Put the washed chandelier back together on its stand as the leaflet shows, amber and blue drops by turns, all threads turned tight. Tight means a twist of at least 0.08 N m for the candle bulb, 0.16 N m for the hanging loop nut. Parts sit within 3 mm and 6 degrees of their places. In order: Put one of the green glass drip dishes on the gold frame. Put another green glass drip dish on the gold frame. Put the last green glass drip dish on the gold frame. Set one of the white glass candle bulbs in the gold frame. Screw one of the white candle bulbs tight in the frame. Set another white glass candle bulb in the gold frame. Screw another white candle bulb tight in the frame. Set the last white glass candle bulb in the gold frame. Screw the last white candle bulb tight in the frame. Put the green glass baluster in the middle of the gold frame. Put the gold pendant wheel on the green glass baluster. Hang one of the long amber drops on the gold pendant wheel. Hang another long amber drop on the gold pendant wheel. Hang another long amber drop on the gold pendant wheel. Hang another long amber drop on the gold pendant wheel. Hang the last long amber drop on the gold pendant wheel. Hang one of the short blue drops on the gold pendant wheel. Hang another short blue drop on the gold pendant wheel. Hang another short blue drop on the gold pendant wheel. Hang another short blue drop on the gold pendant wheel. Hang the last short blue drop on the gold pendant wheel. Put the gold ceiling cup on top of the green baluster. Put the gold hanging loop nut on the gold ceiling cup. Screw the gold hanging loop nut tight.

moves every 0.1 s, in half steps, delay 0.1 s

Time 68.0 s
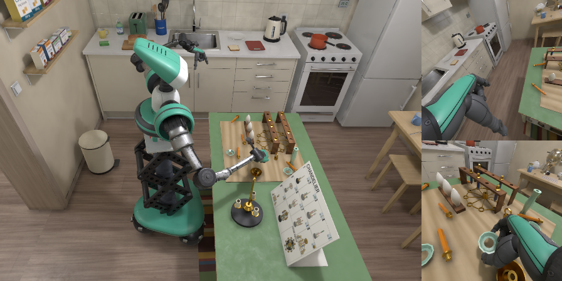C542 R581799545475589538584501554033t515513624i515579626m506544573r490540564l478539558e504755464 L492721683519596481432499427071t515512623i515396624m506456574r490460566l479461559e389715676

R522442464500502500500
R530430447
R534424435500504500500
R539422424500506500500
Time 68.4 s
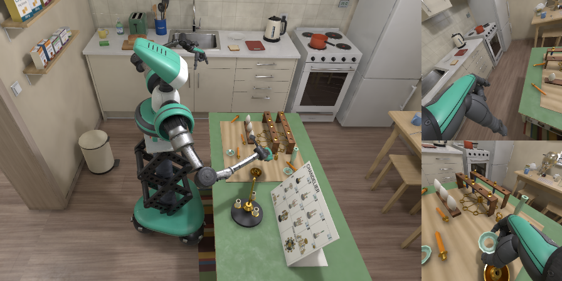C542 R585788538476589538585501553033t515513624i515579626m506544573r490540565l478539558e505750462 L492721683519596481432499427071t515512623i515396624m506456574r490460566l479461559e389715676

R538426418500506500500
R536430412500506500500
R535436407500506502500
R531442405500506502500
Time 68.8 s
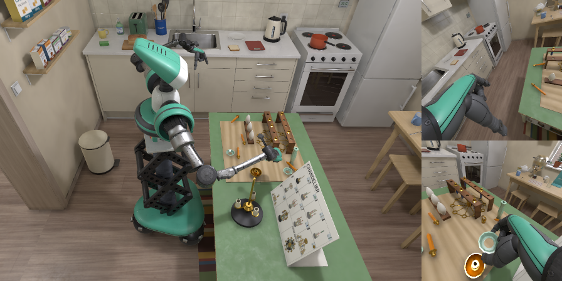C542 R593772520478589539587500549033t515513624i515579626m506544573r490540565l478539558e506742457 L492721683519596481432499427071t515512623i515396624m506456574r490460566l479461559e389715676

R529446401500506500500
R522452396500506500500e502466486
R516458391500506500500
R508466390498506500500
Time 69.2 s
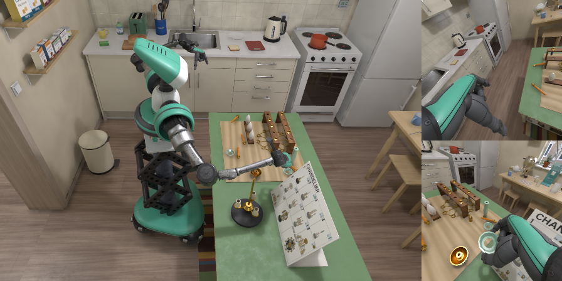C542 R599761499479589541589500545033t515513624i515579626m506544573r490540565l478539558e507736455 L492722683519596481432499427071t515512623i515396624m506456574r490460566l479461559e389715676

R499474387498506500500
R487484386500506502500
R474494388500506502500
R460510393500506502500
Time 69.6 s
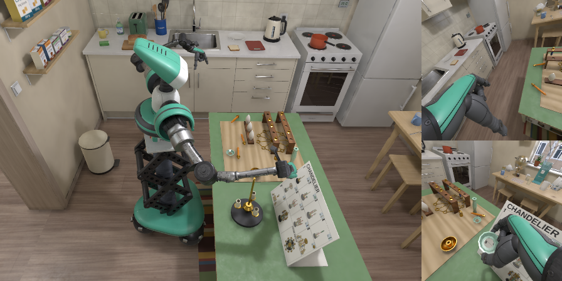C542 R598757476481589541591501541033t515513624i515579626m506544573r490540565l478539558e504731452 L492721683519596481432499427071t515512623i515396624m506456574r490460566l479461559e389715676

R451520402500506500500
R450526426500504500500e447474468
R454526448e456494479
R458528461500502502500e465528492
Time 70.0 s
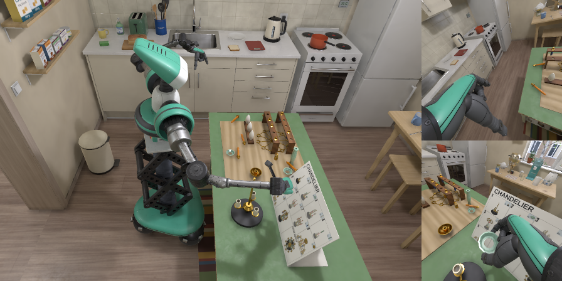C542 R589761458483589542593500537033t515513624i515579626m506544573r490540565l478539558e494727446 L491721682519596481432499427071t515512623i515396624m506456574r490460566l479461559e389715676

R450538460e462552498
R437552457500502502500e454562499
R432560460e445560502
R439560469e453550505
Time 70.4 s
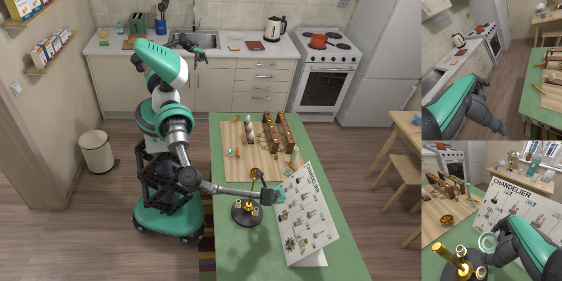C542 R578770449483589543593501536033t515513624i515579626m506544573r490540565l478539558e485738445 L492722683519596481432499427071t515512623i515396624m506456574r490460566l479461559e389715676

R456552483e465536506
R475540493
R488528499
hold
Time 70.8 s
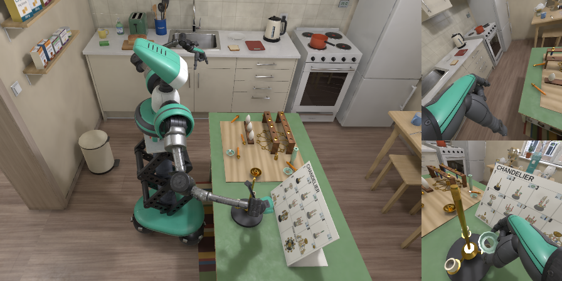C542 R570779446483589543593501536033t515513624i515579626m506544573r490540565l478539558e480744446 L492721683519596481432500427071t515512623i515396624m506456574r490460566l479461559e389715676

hold
hold
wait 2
R502508498
R502516498500500502500
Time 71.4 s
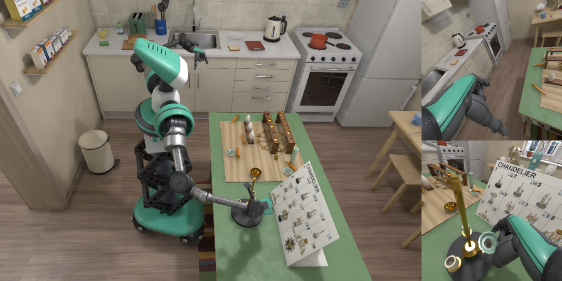C542 R569780446483589542593501536033t515513624i515579626m506544573r490540565l478539558e480744446 L492721683519596481432499427071t515512623i515396624m506456574r490460566l479461559e389715676

R500520498
R500520498
R500520500
R500518500
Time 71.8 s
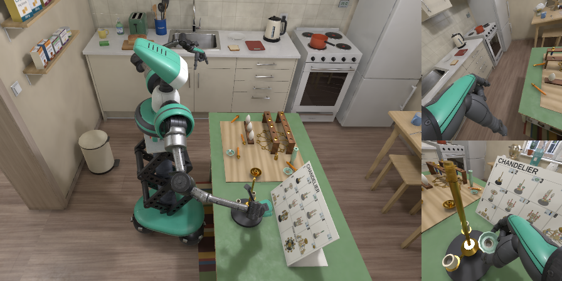C542 R570784446482589542593502536033t515513624i515579626m506544573r490540565l478539558e481745447 L492721683519596481432499427071t515512623i515396624m506456574r490460566l479461559e389715676

hold
hold
hold
hold
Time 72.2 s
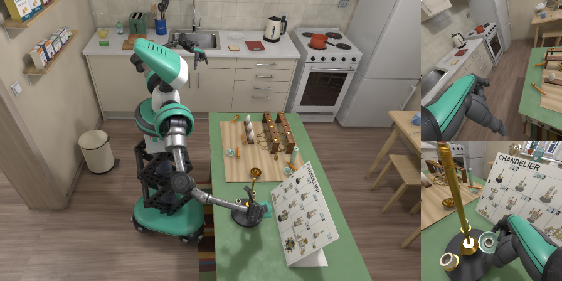C542 R570786446482589542593502536033t515513624i515579626m506544573r490540565l478539558e481745447 L492721683519596481432499427071t515512623i515396624m506456574r490460566l479461559e389715676

hold
R500510500502500500500
R500522500
R500530500
R500530500502502498500
R500526500
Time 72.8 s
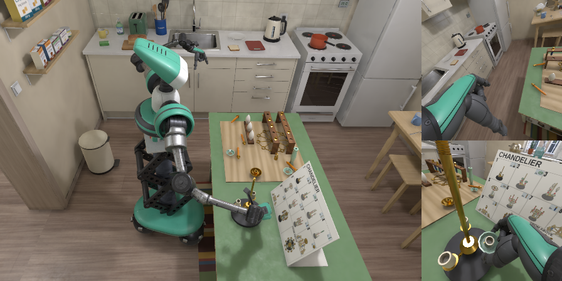C542 R570791446482588543593502536033t515513624i515579626m506544573r490540565l478539558e481747448 L492721683519596481432499427071t515512623i515396624m506456574r490460566l479461559e389715676

R500520500500500500500
R500510500
hold
hold
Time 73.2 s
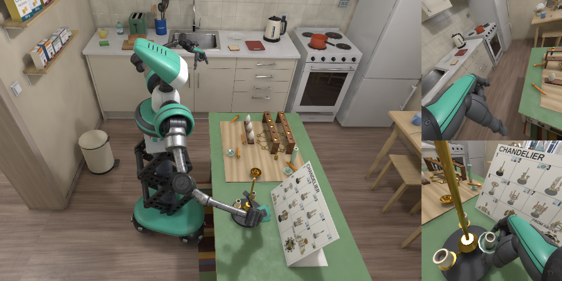C542 R570794446482588544593501536033t515513624i515579626m506544573r490540565l478539558e482748449 L492721683519596481432499427071t515512623i515396624m506456574r490460566l479461559e389715676

hold
Rt500501500i500499500
Rt500499500i500499500
Ri500501500
Rt500498500i500502500
Rt500498500i500503500
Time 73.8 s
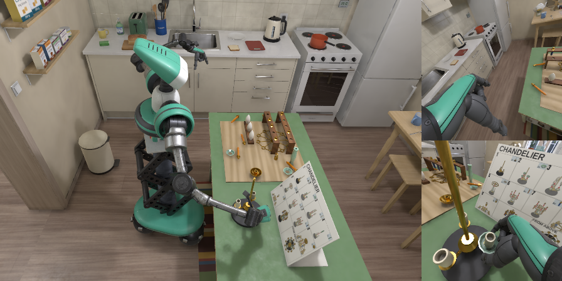C542 R570794446482588544593501536034t515512624i514580626m506544573r490540565l478539558e482748449 L492721683519596481432499427071t515512623i515396624m506456574r490460566l479461559e389715676

Rt500497500i500504500
Rt500493500i500508500
Rt500494500i500506500m500500501l500500501
Rr500500501
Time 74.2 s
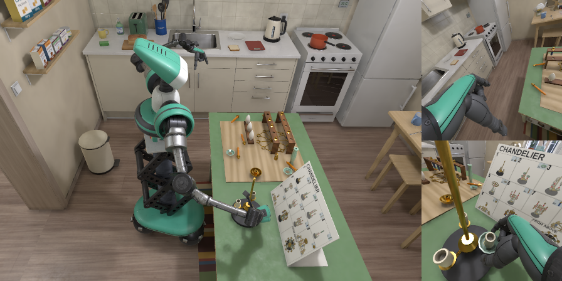C542 R570794446482588544593501536042t515508624i514586626m506544573r490540565l478539558e482748449 L492721683519596481432499427071t515512623i515396624m506456574r490460566l479461559e389715676

hold
R500492498
R500480496
R505460493500498500500
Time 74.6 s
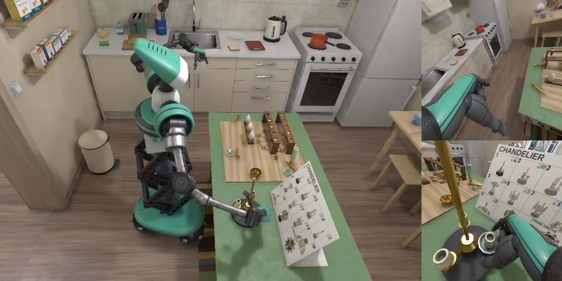C542 R570793445482588544593501536046t515505624i514588626m506544574r490540566l478539559e482747448 L492721683519596481432499427071t515512623i515396624m506456574r490460566l479461559e389715676

R507442489498496500500
R515424494496490498500e522458486
R528412505493480495500
R539406525491472495500
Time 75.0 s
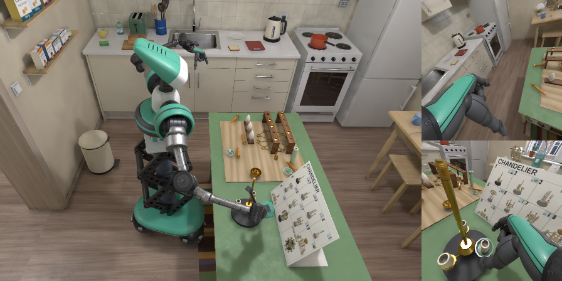C542 R573779444481590540591501542046t515505624i514588626m506544574r490540566l478539559e486740446 L492721683519596481432500427071t515512623i515396624m506456574r490460566l479461559e389715676

R545410545489470495500
R545422566489470493500
R539436583489468491500
R531454596491466491500
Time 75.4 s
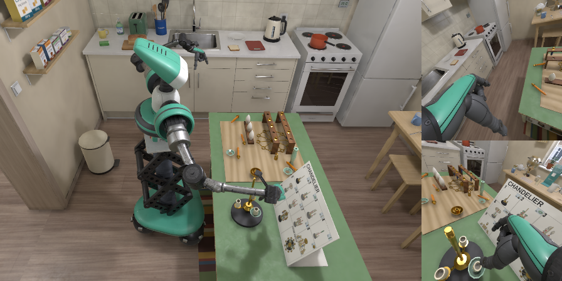C542 R581764454478593529581501559046t515505624i514588626m506544574r490540566l478539559e494730446 L492721683519596481432499427071t515512623i515396624m506456574r490460566l479461559e389715676

R522470607491466491500
R513484614493466491500
R503496615495464491500
R493506614497464492500
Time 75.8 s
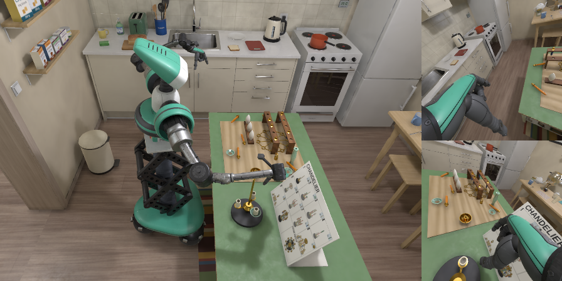C542 R585759478478596516561501579046t515505624i514588626m506544574r490540566l478539559e502732451 L492721683519596481432499427071t515512623i515396624m506456574r490460566l479461559e389715676

R485514613497464492500
R479522610499464494500e518524520
R476526608500464496500
R472530605502464498500
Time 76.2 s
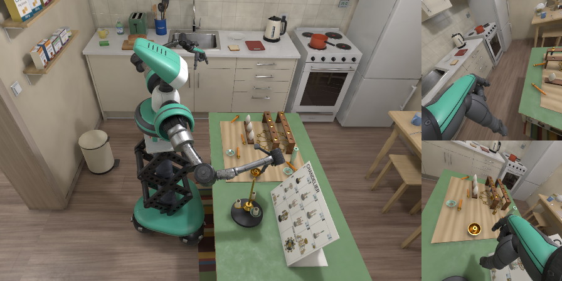C542 R581763501479597508539500592046t515505624i514588626m506544574r490540566l478539559e506738455 L492721683519596481432500427071t515512623i515396624m506456574r490460566l479461559e389715676

R468534603502464500500
R466536601502464502500
R463540598502464504500
R461542598503464506500
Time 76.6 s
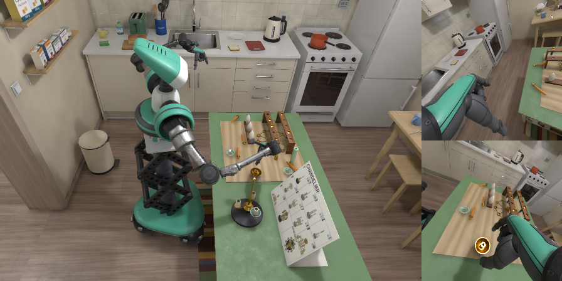C542 R574770521476597503515500599046t515505624i514588626m506544574r490540566l478539559e511745463 L492721683519596481432499427071t515512623i515396624m506456574r490460566l479461559e389715676

R459544596503464506500
R457544594501466508500
R455546592501466508500
R452550589501466510500
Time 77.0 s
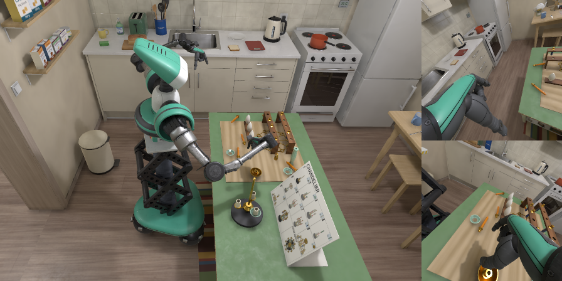C542 R565779540471596498490499599046t515505624i514588626m506544574r490540566l478539559e516752474 L492721683519596481432500427071t515512623i515396624m506456574r490460566l479461559e389715676

R450550589499468512500
R450550587497470512500
R450550583497470510500
R455546575499474510500
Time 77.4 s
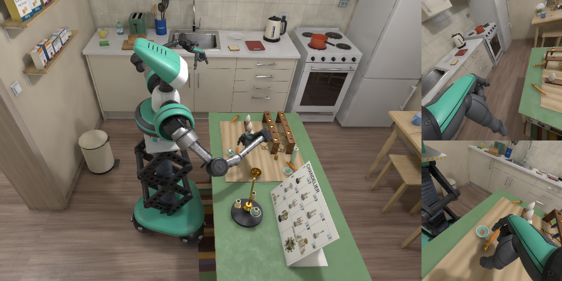C542 R554789558465593489468500595046t515505624i514588626m506544574r490540566l478539559e520758488 L492721683519596481432500427071t515512623i515396624m506456574r490460566l479461559e389715676

R459540564499478508500
R469532547499484506500
R476522532500490504500
R486512519500494502500
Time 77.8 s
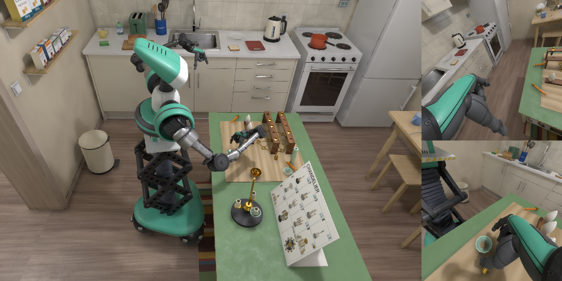C542 R547796568462591483456498590046t515505624i514588626m506544574r490540566l478539559e520761497 L492722683519596481432499427071t515512623i515396624m506456574r490460566l479461559e389715676

R493506509
hold
hold
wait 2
R500510498
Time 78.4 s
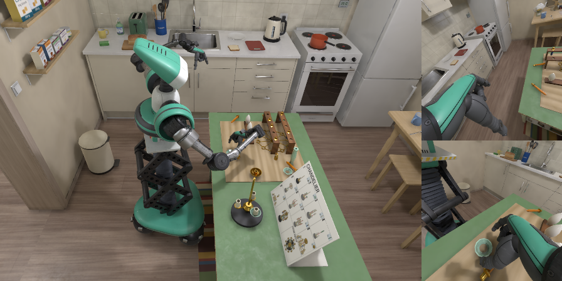C542 R546797569463591483455498589046t515505624i514588626m506544574r490540566l478539559e520761498 L492721683519596481432499427071t515512623i515396624m506456574r490460566l479461559e389715676

R498522496
R496538496498500498500
R494544495
R493546495
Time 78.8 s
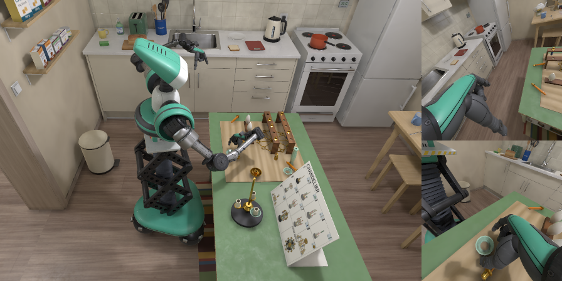C542 R546804568463591482455500589046t515505624i514588626m506544574r490540566l478539559e519763498 L492721683519596481432499427071t515512623i515396624m506456574r490460566l479461559e389715676

R492540497
R494530497
R494520497
R498510498
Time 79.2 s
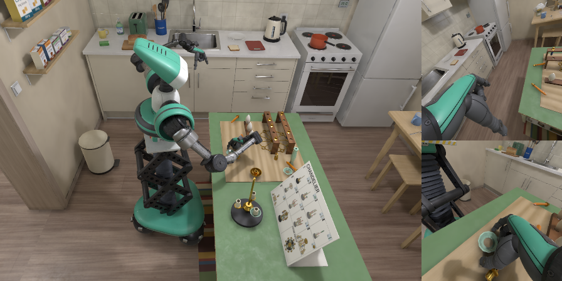C542 R545810568463591482455500589046t515505624i514588626m506544574r490540566l478539559e517764498 L492721683519596481432499427071t515512623i515396624m506456574r490460566l479461559e389715676

R498504500
R500500500
hold
Ri501500500
Rt500505500i500496500
Ri500492500
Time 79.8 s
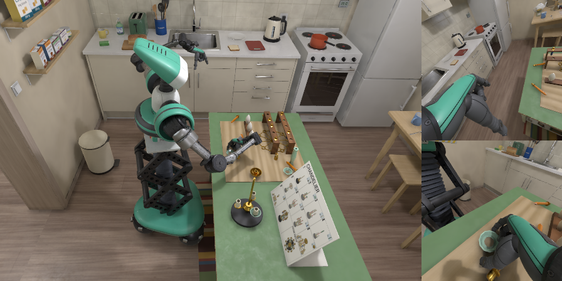C542 R545811568463591482455500589046t515505624i515588626m506544574r490540566l478539559e517765498 L492721683519596481432499427071t515512623i515396624m506456574r490460566l479461559e389715676

Ri500497500
Rt500504500i500496500
Rt500504500i500497500
hold
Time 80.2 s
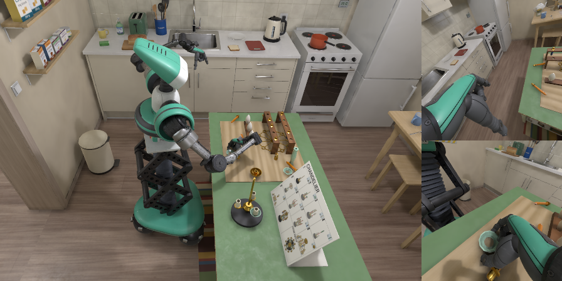C542 R545811568463591482455500589036t515511624i515582626m506544574r490540566l478539559e517765498 L492721683519596481432499427071t515512623i515396624m506456574r490460566l479461559e389715676

Rt500501500
Rt500502500i500497500m500500498r500500498l501500499
R500500500m500500497r500500497l501500498
Rt501503500i501497500
Rt500501500i500500499m500500502r500500502l500500501
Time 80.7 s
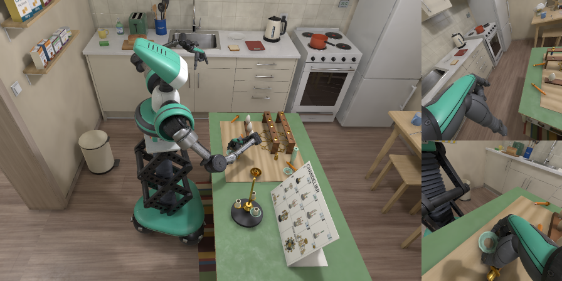C542 R545811568463591482455499589033t515514624i515580626m506544572r490540564l479539558e517765498 L492721683519596481432499427071t515512623i515396624m506456574r490460566l479461559e389715676

Rr500500502
R500494500r500500502
R500482500
R504468500500496500500e512486497
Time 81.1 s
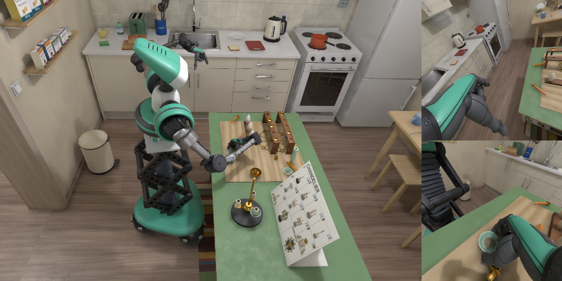C542 R545810568463591482455500589033t515514624i515580625m506544574r490540566l479539559e517764498 L492721683519596481432499427071t515512623i515396624m506456574r490460566l479461559e389715676

R510456503500488500500
R513458506500484500500i500500501
R511466505500486500500
R508480503500492500500
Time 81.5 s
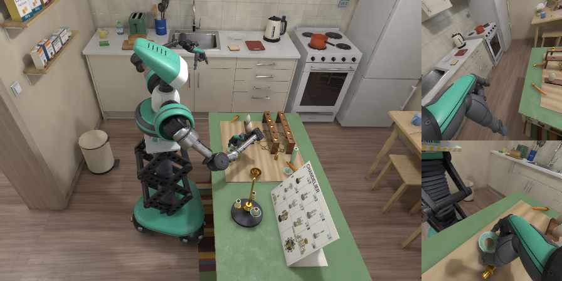C542 R547803568465591479448500586033t515514624i515580625m506544574r490540566l479539559e521761500 L492721683519596481432499427071t515512623i515396624m506456574r490460566l479461559e389715676

R504490500
hold
Ri501499500
Rt501500500i501498499
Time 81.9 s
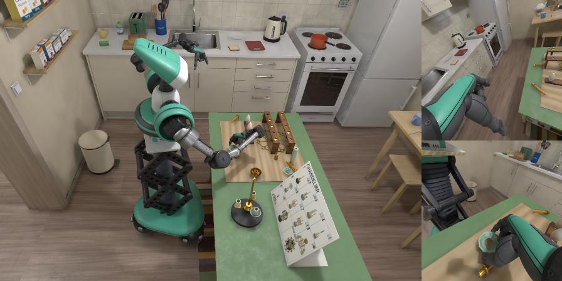C542 R547801569466592479446500584033t515514624i515581626m506544574r490540566l479539559e522760501 L492721683519596481432499427071t515512623i515396624m506456574r490460566l479461559e389715676

R502498500
R506488501500494500500
R512474499498488500500
R519460494498482500500e528464515
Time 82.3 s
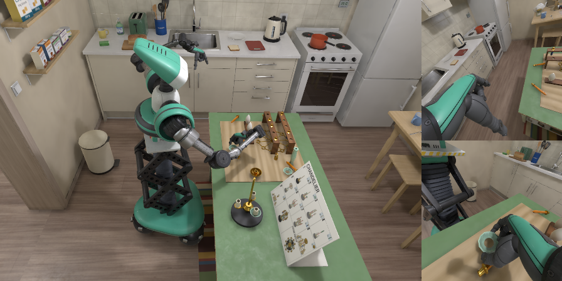C542 R548799569466592478444500583033t515513624i516579625m506544574r490540566l479539559e523759502 L492721683519596481432499427071t515512623i515396624m506456574r490460566l479461559e389715676

R528450487498476500500t500501500e539446510
R536446468498468500500e542434507
R538448452496462500500i499499501e538432502
R536456436496460500500e531434493
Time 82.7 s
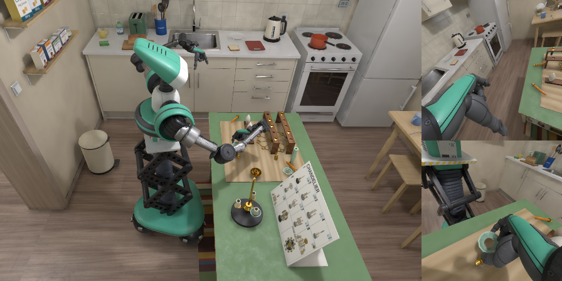C542 R553791565471591472432501573033t515514625i516579625m506544574r490540566l479539559e529750504 L492722683519596481432499427071t515512623i515396624m506456574r490460566l479461559e389715676

R530468427498460500500t499501500e524438485
R525476422498460502500i500499500e519434476
R521480420498460502500e517430472
R517484419496460502500e512430469
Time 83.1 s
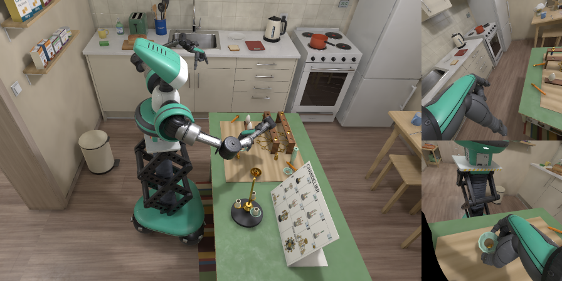C542 R561783549482591462412503548033t515513625i515579626m506544574r490540566l479539559e535733499 L492721683519596481432500427071t515512623i515396624m506456574r490460566l479461559e389715676

R515486421498460502500e507434471
R513488419498460502500t500502499e503440470
R509488419498460502500e500448468
R507490418498460502500i501499499e492454463
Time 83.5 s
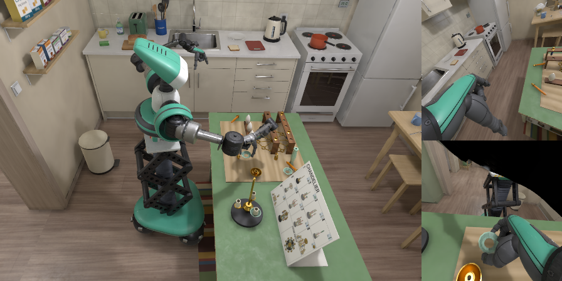C542 R564781532493590457402503522033t515514624i515580626m506544574r490540566l479539559e536721492 L492722683519596481432499427071t515512623i515396624m506456574r490460566l479461559e389715676

R507490418498458502500e490458463
R506490416498458502500t501501500e487464458
R504492414496460502500e481472452
R504492412496460500500t501501501e478470449
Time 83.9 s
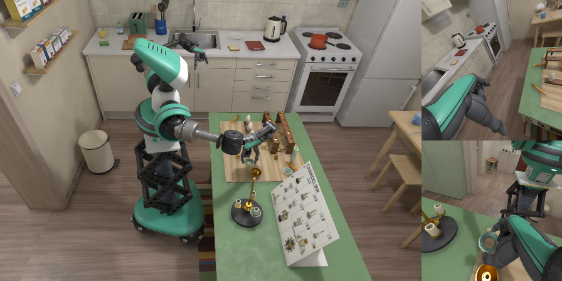C542 R566779515505590456400502493032t515514624i515579625m506544574r490540566l479539559e533713483 L492722683519596481432499427071t515512623i515396624m506456574r490460566l479461559e389715676

R504494410496460500500e474468449
R504492408498460502500e466468444
R503494404498460502500
R501496400496460502500i499500501
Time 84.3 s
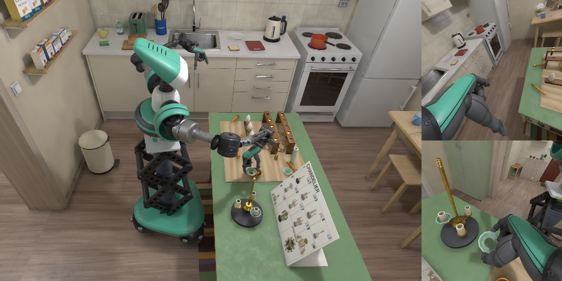C542 R567777496517589458406501465032t515514625i515579625m506544574r490540566l479539559e526708472 L492721683519596481432499427071t515512623i515396624m506456574r490460566l479461559e389715676

R499498399496462500500
R500502409496476500500t500501500
R501506424496490498500
R502512446494498497500i500498500
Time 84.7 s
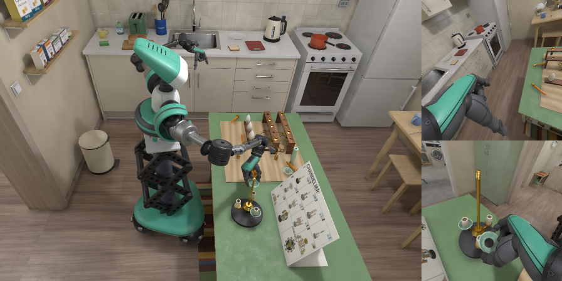C542 R568778479525588461415500447033t515514625i514580626m506544574r490540566l479539559e519708462 L492721683519596481432499427071t515512623i515396624m506456574r490460566l479461559e389715676

R502514468
R502512486496500498500t499501500
R500504496
Ri501499500
